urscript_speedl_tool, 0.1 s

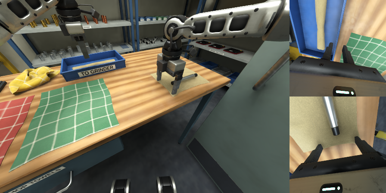R 96 257 357, 0 100 0, 46 0 -89, 104. L -265 154 448, -8 99 12, 47 14 -87, 31. Base. Head -3 43. Camera 1121, 0 68 73, 100 0 0

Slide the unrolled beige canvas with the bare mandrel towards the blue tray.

speedl(in_tool([-0.083, 0.005, 0.000, 0.00, 0.00, 0.00]), a=5) # right
rq_move(13) # right
speedl(in_tool([0.000, 0.000, 0.000, 0.00, 0.00, 0.00]), a=5) # left
rq_move(183) # left
set_base([0.000, 0.000, 0.00])
set_head([0.00, 0.00])
